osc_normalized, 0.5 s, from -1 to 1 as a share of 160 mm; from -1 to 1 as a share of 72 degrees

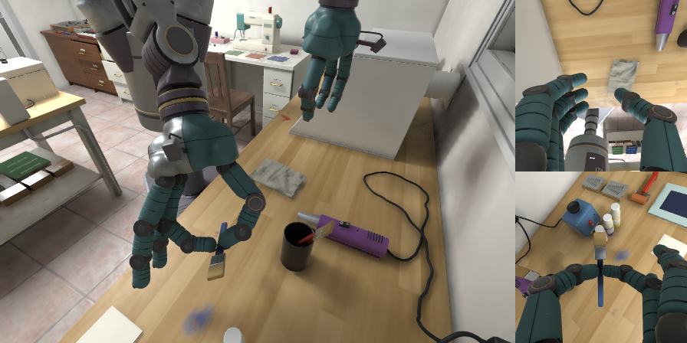R 963 -108 1003, 64 -7 -77, -33 -93 -19, 5, tips 0 -19 208, 37 124 232, 0 14 210, -37 124 232. L 712 284 1087, -4 -2 -100, 50 -86 0, 60, tips 0 45 232, 37 -43 235, 0 -43 235, -37 -43 234. Camera 1205 -161 1384, -67 36 -65, 47 89 1

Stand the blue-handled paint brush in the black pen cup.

[0.004, 0.156, 0.199, -0.033, -0.166, 0.096, 1.00, 0.000, 0.000, 0.000, 0.000, 0.000, 0.000, 0.000, 0.000, 0.000, 0.000, 0.000, 0.000, -0.003, 0.006, 0.001, 0.000, 0.000, 0.001, 0.41, 0.000, 0.000, 0.000, 0.000, 0.000, 0.000, 0.000, 0.000, 0.000, 0.000, 0.000, 0.000]
